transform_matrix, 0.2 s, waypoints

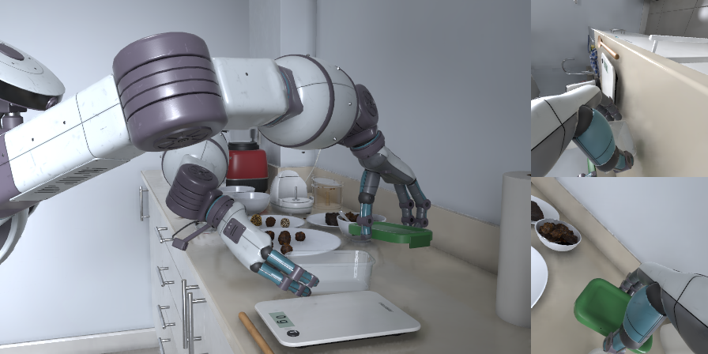R 877 -215 98, -2 -7 -100, 97 23 -3, 92, tips 22 3 154, 30 115 155, 5 116 155. L 675 -243 26, 82 4 -57, -1 100 5, 69, tips 22 -13 153, 29 -101 154, 6 -105 154. Camera 342 -1200 354, 27 95 -14, 96 -28 0
right matrix: -0.234 0.972 -0.017 0.877 0.970 0.232 -0.072 -0.215 -0.066 -0.034 -0.997 0.098; gripper: 0.092; thumb: 0.022 0.003 0.154; index: 0.030 0.115 0.155; middle: 0.005 0.116 0.155
left matrix: -0.571 -0.009 0.821 0.675 0.037 0.999 0.037 -0.243 -0.820 0.051 -0.570 0.026; gripper: 0.069; thumb: 0.022 -0.013 0.153; index: 0.029 -0.101 0.154; middle: 0.006 -0.105 0.154

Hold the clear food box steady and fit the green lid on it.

right matrix: -0.392 0.919 -0.034 0.860 0.919 0.389 -0.068 -0.220 -0.049 -0.058 -0.997 0.108; gripper: 0.077; thumb: 0.022 0.021 0.154; index: 0.030 0.105 0.156; middle: 0.006 0.108 0.155
left matrix: -0.568 0.042 0.822 0.679 0.066 0.998 -0.005 -0.242 -0.820 0.052 -0.570 0.026; gripper: 0.084; thumb: 0.022 -0.006 0.153; index: 0.029 -0.111 0.154; middle: 0.006 -0.113 0.154
